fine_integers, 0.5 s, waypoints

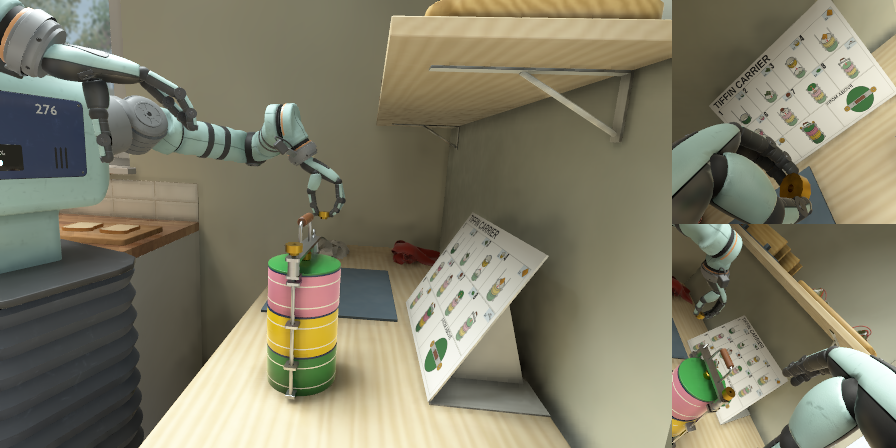R 382 -26 1267, 27 32 -91, 58 70 42, 81, tips 13 -10 103, 20 89 104, 5 90 105. L 427 365 1136, -1 -5 -100, -87 -49 4, 19, tips 13 -23 104, 20 -55 105, 6 -56 106. Base. Camera 768 -348 1259, -39 90 -19, 91 41 4
38195,-2584,126725,9975,27552,6080,8060,1265,-1039,10328,1993,8895,10430,535,8960,10529,42744,36524,113602,26670,-15568,220,1945,1335,-2332,10435,1971,-5510,10490,572,-5565,10568,0,0,0

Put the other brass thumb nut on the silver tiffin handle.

38149,-2623,126751,9966,27555,6111,8060,1264,-1033,10330,1987,8888,10432,529,8960,10529,45610,26969,115151,27148,-15625,0,523,1335,-3323,10197,1914,-5165,10410,463,-4981,10338,10,49,-10
